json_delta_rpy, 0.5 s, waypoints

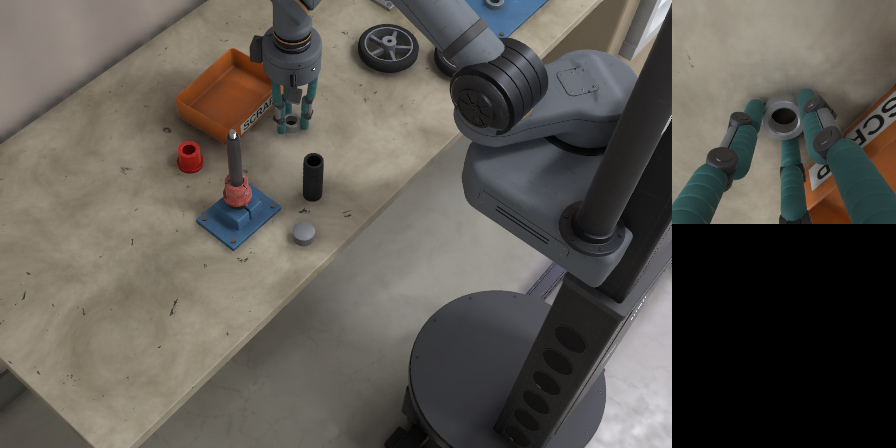R 528 131 798, 1 0 -100, 5 100 0, 34. Base. Camera -220 959 2064, 35 -46 -82, -76 -65 4

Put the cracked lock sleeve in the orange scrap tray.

{"arm": {"position": {"x": -1.5, "y": 0.9, "z": -2.3}, "grip": 0.42}}
